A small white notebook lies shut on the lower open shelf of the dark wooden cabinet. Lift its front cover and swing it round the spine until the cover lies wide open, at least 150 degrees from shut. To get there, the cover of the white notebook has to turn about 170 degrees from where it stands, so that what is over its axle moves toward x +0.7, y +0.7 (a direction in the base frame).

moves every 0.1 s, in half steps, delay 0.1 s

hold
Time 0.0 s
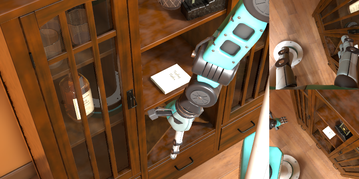C547 R507736429463592514473475593106t500436622i519562623m500562623r481562623

Ri500502499r500502499
Ri500509496r500509496
Ri500512494r500512494
Ri500520488r500520488
hold
Ri500512491r500512491
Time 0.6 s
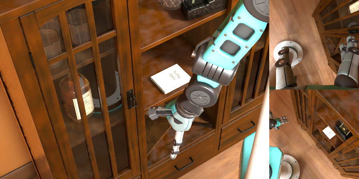C547 R507736429463592514473475593106t500436622i519574618m500562623r481574618

hold
hold
Rt500497499m500501500
Rt500490494i500502498m500512494r500502498
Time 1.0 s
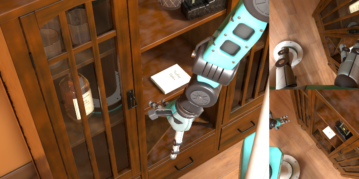C547 R507736429463592514473475593106t500436622i519585609m500562623r481585609

Rt500488492i500502498m500518490r500502498
Rm500517489
Rt500493495m500513490
hold
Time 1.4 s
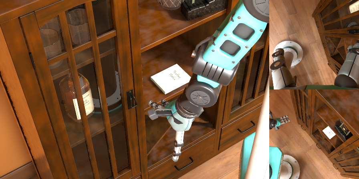C547 R507736429463592514473475593106t500426616i519586609m500579614r481586609

hold
hold
Rm500501500
hold
hold
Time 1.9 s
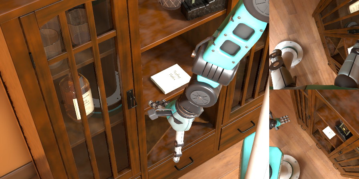C547 R507736429463592514473475593106t500423613i519586609m500584609r481586609

R511510520498506501500
R523524541498512504500
R535536562499518506500
R542544574498522507500
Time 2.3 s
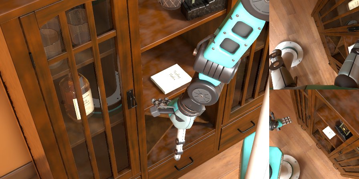C547 R509738434462591515477475594106t500423613i519586609m500585610r481586609

R544548583498526507500
R544550586498526507500
R539550587499526508500
R538550588498526510500
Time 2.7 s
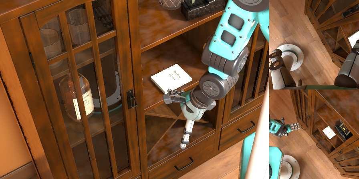C547 R518747450461590520495476597106t500423613i519586609m500584610r481586609

R534548589496528508500
R532550590496528508500
R526550589499528508500
R524550589499530508500
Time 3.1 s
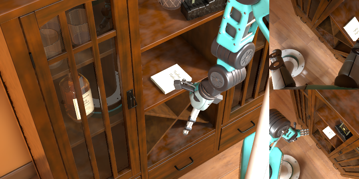C547 R525758469460588526516479596106t500423613i519586609m500584610r481586609

R520548592498530510500
R516550593498530510500
R512550594498530510500
R506548593498530510500
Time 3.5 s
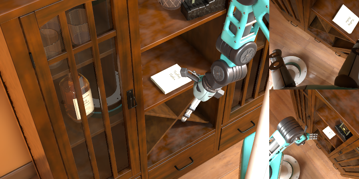C547 R529768488460586533537482591106t500423613i519586609m500584610r481586609

R502548594498532510500
R496548591496532508500
R492548592498532510500
R486548594498532510500
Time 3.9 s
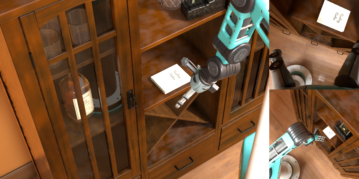C547 R529779508463584539558488581106t500423613i519586609m500584610r481586609

R480546593498532510500
R477542589498532510500
R478536575498528507500
R480530560499522506500
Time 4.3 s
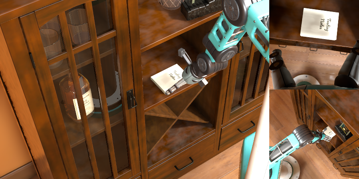C547 R525789527467583546576494565106t500423613i519586609m500584610r481586609

R483520542499516506500
R489512527500510503500
R494506512
R498502504500502500500
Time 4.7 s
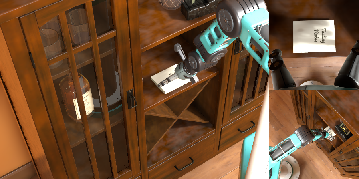C547 R522793537470582549583498555106t500423613i519586609m500584610r481586609

hold
hold
R495520507501500502500
R489538514504500502500
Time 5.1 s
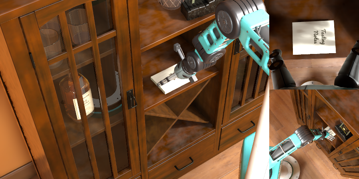C547 R521794537471582549584498554106t500423613i519586609m500584610r481586609

R485548517
R485542517
R490532513
R495518509
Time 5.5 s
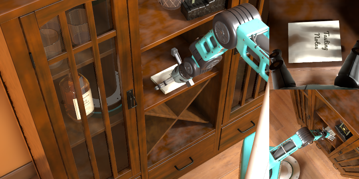C547 R519801540470581550584498554106t500423613i519586609m500584610r481586609

R498508504
hold
hold
hold
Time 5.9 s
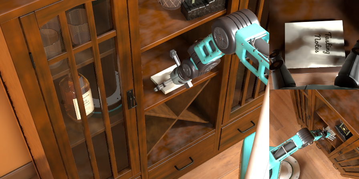C547 R518805542470581550584498554106t500423613i519586609m500584610r481586609

Rt500517508i500500499m500475513r500500499
Rt500519508m500473513
hold
Rm500493504
R501502502500502500500t500518507i500502499m500474508r500501499
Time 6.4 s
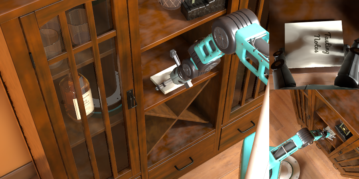C547 R518804542470581550584498554106t500433618i519583611m500567620r481584611

Rt500531509i500499500m500452507r500499501
R500502500500500500500t500543507i500497503m500434500r500496503
Ri500495504m500435500r500495504
Ri500495504r500494504
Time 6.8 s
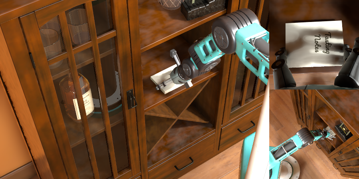C547 R518804542470581550584498554106t500434620i519582612m500566621r481582612

Ri500495504r500495504
Ri500494504r500495504
hold
hold
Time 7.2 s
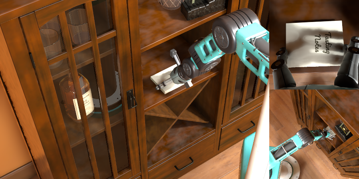C547 R518804542469581550584498554106t500434620i519577616m500566621r481580613

R500502500i500497502r500494504
R500500500
R500494500
R500486500
R502472496501500502500t500541506m500435500r500494504
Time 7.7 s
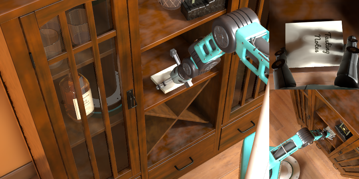C547 R518803542470581550584498554106t500435620i519572619m500566621r481578615

R505458493505500503500
R510444484507500505500
R517436476507500505500
R523436465507498505500
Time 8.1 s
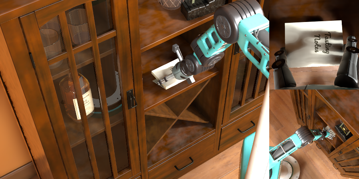C547 R520794539468579553584498554106t500434619i519572620m500565621r481576616

R529444456507498505500
R534458447505500503500
R534472444505500503500
R531490452
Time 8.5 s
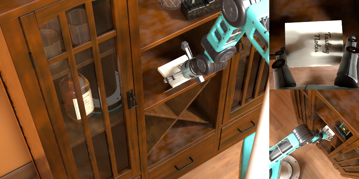C547 R526783530465575556584498555106t500434620i519572620m500565621r481576617

R522504464
R512508480
hold
hold
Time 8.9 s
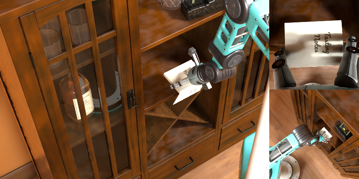C547 R530783523465574557584498555106t500434619i519572620m500565621r481576617

hold
R498514501499500498500
R497530505495500497500
R486542521493500495500
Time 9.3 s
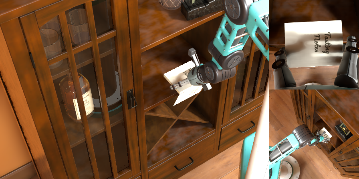C547 R530785524465575556584498555106t500434619i519572620m500565621r481576617

R478544539493500495500
R466536551492500494500
R464530557491500495500
R463528559491500495500
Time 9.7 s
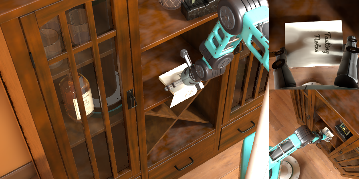C547 R524794532468580552584498555106t500434620i519572620m500565621r481576617

R467532555489502493500
R471530544492500494500
R480526532493500495500
R485520523
